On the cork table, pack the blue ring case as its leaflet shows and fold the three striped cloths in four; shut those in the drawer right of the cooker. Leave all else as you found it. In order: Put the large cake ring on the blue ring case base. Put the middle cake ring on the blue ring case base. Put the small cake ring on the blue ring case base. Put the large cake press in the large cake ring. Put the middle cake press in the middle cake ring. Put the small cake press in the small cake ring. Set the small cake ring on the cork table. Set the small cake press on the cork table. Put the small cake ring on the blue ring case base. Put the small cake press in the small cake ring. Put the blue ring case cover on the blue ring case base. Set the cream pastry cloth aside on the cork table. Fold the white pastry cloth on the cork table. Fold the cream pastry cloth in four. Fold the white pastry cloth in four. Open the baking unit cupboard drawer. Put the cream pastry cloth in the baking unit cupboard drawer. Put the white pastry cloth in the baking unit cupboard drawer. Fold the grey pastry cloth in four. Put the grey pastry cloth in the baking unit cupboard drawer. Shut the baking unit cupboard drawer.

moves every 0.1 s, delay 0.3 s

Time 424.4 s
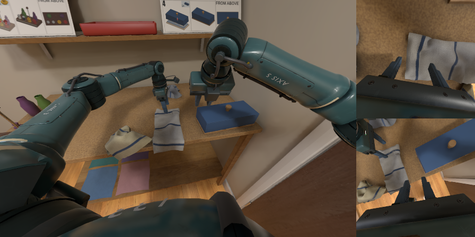C542 R522561337499591542600500502031e588536285 L486601386517598495497495400070e433545327 E519541

L501510502501496501497
L500510502501496501500
L500509502500496501500
L500507502
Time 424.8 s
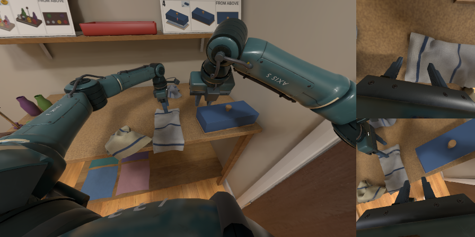C542 R522561337499591542600500502031e588536285 L486604386516599496502495400062e433546327 E519541

L500506501
L500505501
L500504500
hold
